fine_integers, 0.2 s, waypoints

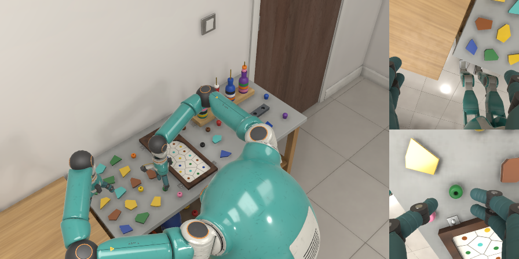R 425 -65 62, 0 0 -100, 78 -62 0, 41, tips 0 -30 145, 12 28 146, -12 29 146. L 476 240 252, 0 0 -100, 0 -100 0, 126, tips 0 75 145, 12 -74 147, -12 -74 147. Base. Camera -272 726 1434, 39 -58 -71, -86 -51 -4
42534,-6502,6220,-28254,-13635,19,4126,0,-2970,14541,1151,2842,14625,-1152,2892,14601,47575,23995,25207,31405,19,-33,12610,0,7514,14544,1152,-7403,14656,-1152,-7403,14656,0,0,0

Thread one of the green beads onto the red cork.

42549,-6508,4306,-28233,-13643,-69,4143,0,-2979,14538,1151,2853,14619,-1151,2904,14595,47567,24005,25221,31400,21,-32,12610,0,7514,14544,1152,-7403,14656,-1151,-7403,14656,1,1,0
